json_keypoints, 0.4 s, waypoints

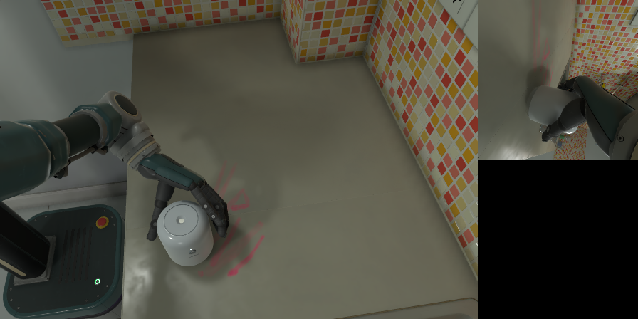R 524 -279 61, -5 -81 -59, 100 -5 -2, 96, tips 15 -13 123, 21 104 125, 4 106 126, -12 106 121, -28 105 102. Camera 595 -543 633, 5 57 -82, 99 -14 -3
{"arm": {"points": [530.2, -182.6, 131.3, 465.8, -276.5, 62.0, 581.6, -282.3, 59.2], "thumb": [15.0, -12.6, 122.8], "index": [20.7, 103.9, 124.8], "middle": [4.1, 106.5, 125.7], "ring": [-12.2, 106.2, 121.2], "little": [-27.8, 104.6, 102.0]}}

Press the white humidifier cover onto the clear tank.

{"arm": {"points": [547.1, -220.4, 182.7, 471.0, -258.6, 80.2, 578.7, -301.5, 81.7], "thumb": [15.0, -11.7, 123.5], "index": [20.7, 104.7, 124.9], "middle": [4.1, 106.7, 125.7], "ring": [-12.1, 106.4, 121.2], "little": [-27.8, 104.7, 102.2]}}
